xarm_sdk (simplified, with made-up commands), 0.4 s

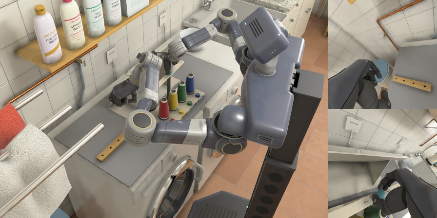R 489 -257 225, 1 0 -100, 54 -84 1, 21, tips 26 32 122, 24 65 124, 6 71 126, -10 43 56, -22 42 51. L 537 111 300, 0 0 -100, -85 -53 0, 18, tips 17 -24 107, 17 -70 108, 6 -43 74, -10 -40 66, -21 -39 60. Base. Camera 7 955 1229, 28 -66 -70, -92 -39 0
right.set_servo_cartesian([489.4, -256.7, 225.0, 179.7, -0.3, 32.7])
right.set_gripper_position(182)
right.move_thumb(25.7, 32.4, 122.2)
right.move_index(23.6, 64.8, 124.4)
right.move_middle(6.2, 71.0, 125.7)
right.move_ring(-10.0, 43.2, 56.1)
right.move_little(-22.1, 42.2, 50.9)
left.set_servo_cartesian([537.3, 110.6, 300.1, 179.8, 0.0, -57.9])
left.set_gripper_position(160)
left.move_thumb(16.6, -23.7, 106.8)
left.move_index(17.2, -70.5, 108.3)
left.move_middle(6.0, -43.1, 73.7)
left.move_ring(-9.7, -40.1, 65.8)
left.move_little(-20.9, -39.1, 59.7)
base.move(0.0, 0.0, 0.0)

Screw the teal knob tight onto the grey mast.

right.set_servo_cartesian([481.3, -267.5, 253.3, 180.2, 0.1, 37.6])
right.set_gripper_position(456)
right.move_thumb(15.3, 13.8, 124.0)
right.move_index(23.6, 80.4, 125.0)
right.move_middle(6.1, 79.2, 125.6)
right.move_ring(-9.9, 39.6, 63.5)
right.move_little(-21.1, 39.7, 56.6)
left.set_servo_cartesian([537.4, 110.4, 300.1, 179.9, 0.0, -57.9])
left.set_gripper_position(161)
left.move_thumb(16.6, -23.8, 106.8)
left.move_index(17.2, -71.2, 107.6)
left.move_middle(6.1, -43.2, 73.2)
left.move_ring(-9.7, -40.2, 65.3)
left.move_little(-20.7, -39.2, 59.8)
